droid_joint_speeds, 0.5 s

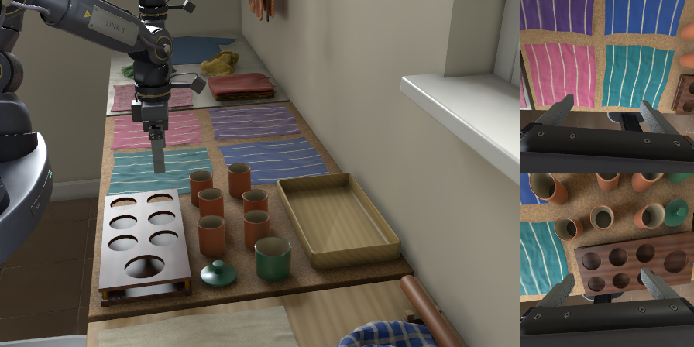R joints -6 32 19 102 -33 60 44, 437 -92 172, 0 0 -100, 0 -100 0, 110. L joints 1 14 -1 98 -21 68 6, 436 286 243, 0 0 -100, 0 -100 0, 110. Torso joints 524. Base. Camera 497 -1196 676, 11 88 -45, 99 -14 -1

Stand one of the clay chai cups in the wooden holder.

[0.00, 0.00, 0.00, 0.00, 0.00, 0.00, 0.00, 0.00, 0.00, 0.00, 0.00, 0.00, 0.00, 0.00, 0.00, 0.00, 0.000, 0.057, 0.003, 0.115]
